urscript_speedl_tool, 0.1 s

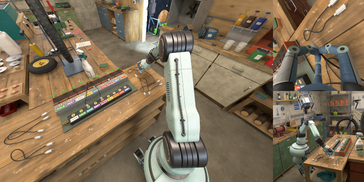R 32 560 718, -46 82 34, 67 57 -47, 1, tips 0 -7 129, 8 3 132, -9 3 132. Base. Camera 1509, 0 78 63, 100 0 0

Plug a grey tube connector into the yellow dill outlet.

speedl(in_tool([0.000, 0.000, 0.000, 0.00, 0.00, 0.00]), a=5)
rq_move(255)
set_thumb([0.000, 0.000, 0.000])
set_index([0.000, 0.000, 0.000])
set_middle([0.000, 0.000, 0.000])
set_base([0.000, 0.000, 0.00])
